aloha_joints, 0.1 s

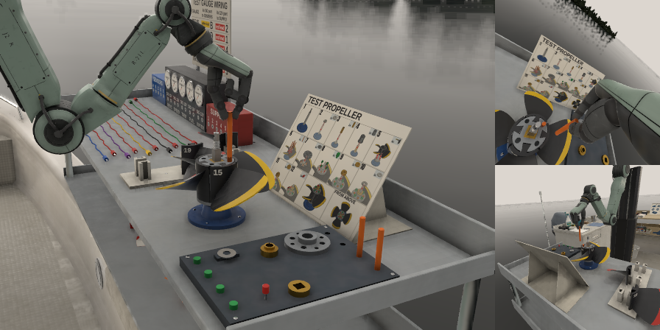R joints 11 14 127 -3 -103 3, 580 -86 1171, 1 -1 -100, 96 -26 1, 0, tips 20 42 149, 22 68 150, 8 54 76, -13 52 67. Torso joints 832. Base. Camera 69 -1185 1466, 43 84 -33, 89 -45 1
[0.186, 0.240, 2.211, -0.054, -1.795, 0.051, 0.00, 0.020, 0.042, 0.149, 0.022, 0.068, 0.150, 0.008, 0.054, 0.076, -0.013, 0.052, 0.067, 0.832, 0.000, 0.000, 0.000]

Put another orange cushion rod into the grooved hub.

[0.111, 0.187, 2.284, -0.096, -1.832, 0.098, 0.00, 0.022, 0.054, 0.145, 0.024, 0.056, 0.146, 0.008, 0.054, 0.076, -0.013, 0.052, 0.067, 0.832, 0.000, 0.000, 0.000]
